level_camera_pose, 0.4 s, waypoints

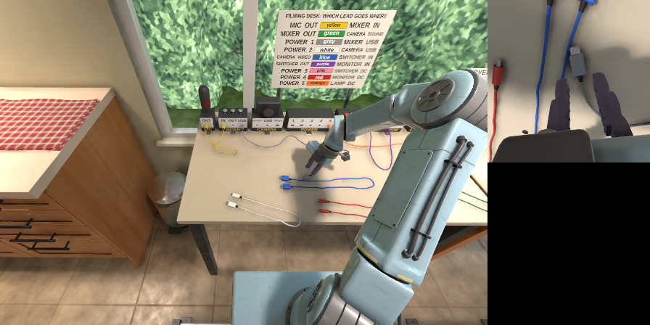R 261 619 501, -31 94 -14, -40 0 92, 25. Base. Head 0 49. Camera 1469, 0 75 66, 100 0 0
R565655375469594486460500592025 B500500500 E500500

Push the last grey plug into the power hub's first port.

R563663375470594486459500591025 E499500
